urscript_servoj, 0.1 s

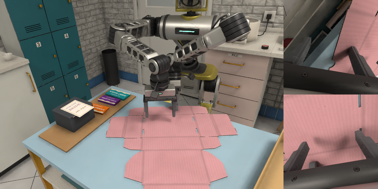R joints 97 7 -105 72 -79 79 -140, 494 3 44, 0 0 -100, 39 -92 0, 95. L joints 107 2 -122 117 -107 73 50, 358 21 -3, 39 16 -91, 84 35 42, 77. Torso joints 360. Base. Camera 1130 250 534, -77 -39 -50, -42 91 -6
servoj([1.6876, 0.1273, -1.8301, 1.2538, -1.3822, 1.3724, -2.4471]) # right
rq_move(35) # right
servoj([1.8637, 0.0421, -2.1234, 2.0451, -1.8622, 1.2790, 0.8770]) # left
rq_move(75) # left
set_torso([0.360])
set_base([0.000, 0.000, 0.0000])

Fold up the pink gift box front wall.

servoj([1.6852, 0.1242, -1.8299, 1.2435, -1.3801, 1.3742, -2.4542]) # right
servoj([1.8375, 0.0380, -2.1433, 2.0277, -1.8821, 1.2610, 0.8755]) # left
rq_move(76) # left
